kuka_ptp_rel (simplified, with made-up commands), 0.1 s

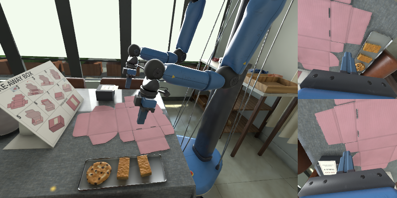R joints -7 5 99 -1 -92 7, 504 -165 129, 19 1 -98, 0 100 1, 0. L joints -2 4 99 0 -92 2, 505 199 129, 19 0 -98, 0 100 0, 0. Torso joints 760. Base. Camera 626 643 489, -28 -83 -48, -96 28 7

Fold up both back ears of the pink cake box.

R: PTP_REL {A1 1.50, A2 3.80, A3 -7.17, A4 0.23, A5 1.15, A6 -1.53}
L: PTP_REL {A1 0.08, A2 3.57, A3 -6.81, A4 0.14, A5 1.54, A6 -0.06}
SET_base({forward -0.4, left -0.2, turn_left -0.01})
